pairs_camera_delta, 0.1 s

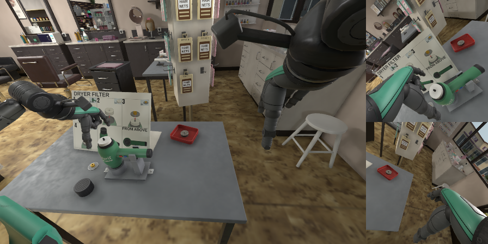R 167 2 297, 5 81 59, 37 -56 74, 96, tips 15 -12 123, 21 106 124, 4 106 125, -13 107 122, -28 104 102. L -297 41 521, 5 81 58, -13 58 -80, 71, tips 15 11 123, 15 -105 123, 6 -44 74, -10 -40 66, -21 -39 59. Base. Camera 541, -5 -81 -59

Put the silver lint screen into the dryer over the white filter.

R: position x=+0 y=+0 z=+0 | L: position x=-25 y=+0 z=+8 rotation rx=+0.1 ry=+1.2 rz=+0.9 grip=-22 thumb thumb_x=+0 thumb_y=-15 thumb_z=+1 index index_x=+0 index_y=+19 index_z=-3 middle middle_x=+0 middle_y=+0 middle_z=+1 ring ring_x=+0 ring_y=+0 ring_z=+0 little little_x=+0 little_y=+0 little_z=+0 | base forward=+0 left=+0 turn_left=+0.0
